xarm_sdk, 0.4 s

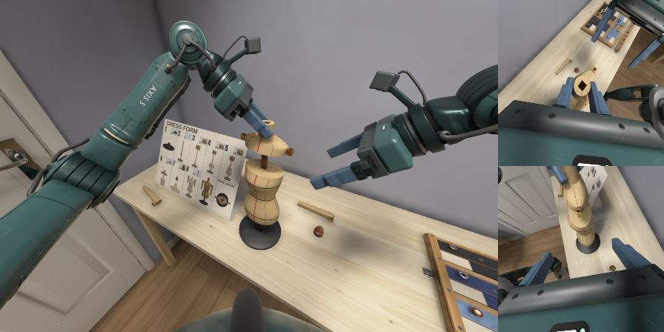R 387 -157 353, 38 58 -72, 83 -56 -1, 109. L 474 -42 391, -7 -70 -71, -99 12 -2, 28. Base. Camera 116 0 558, 80 0 -60, -1 -100 0
right.set_servo_cartesian([387.3, -156.5, 353.4, -179.4, -44.0, 55.6])
right.set_gripper_position(845)
left.set_servo_cartesian([474.4, -42.5, 390.7, -178.5, -44.6, -97.7])
left.set_gripper_position(218)
base.move(0.0, 0.0, 0.0)

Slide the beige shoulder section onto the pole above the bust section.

left.set_servo_cartesian([474.2, -42.1, 389.8, -178.9, -44.7, -97.3])
left.set_gripper_position(201)
base.move(0.1, 0.1, 0.0)
